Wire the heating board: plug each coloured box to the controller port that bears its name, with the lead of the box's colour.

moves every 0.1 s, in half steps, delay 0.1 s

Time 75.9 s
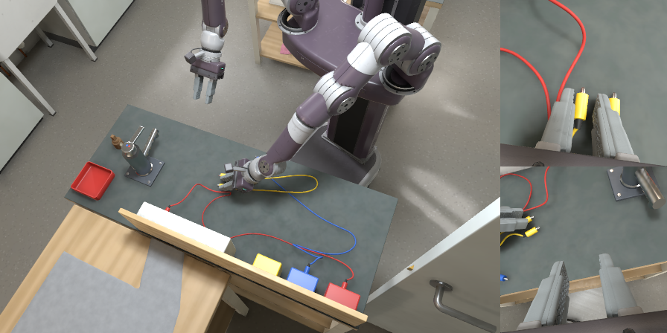C563 R437748431471576442411500545034e471637472 L450789376428569507510499600023e535700396

L502506500
hold
hold
hold
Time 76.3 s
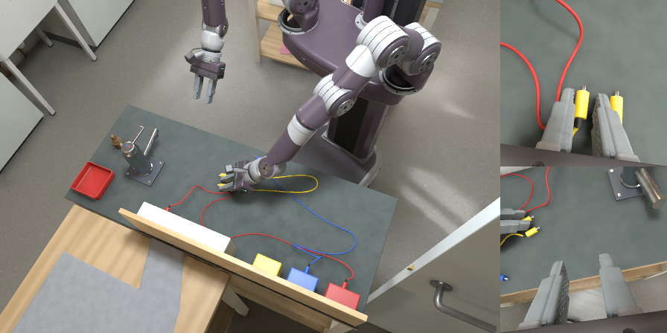C563 R437748431471576442411500545034e471637472 L450790377428569507510499600023e535702396

L502500500500500500478
hold
hold
hold
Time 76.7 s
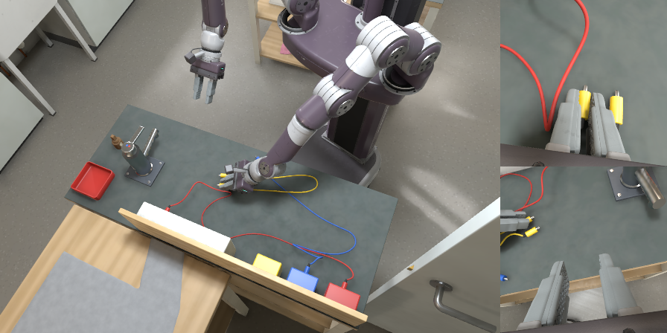C563 R437748431471576442411500545034e470637472 L450790376428569507510499600013e535702396

hold
hold
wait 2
L504478501
L504456501
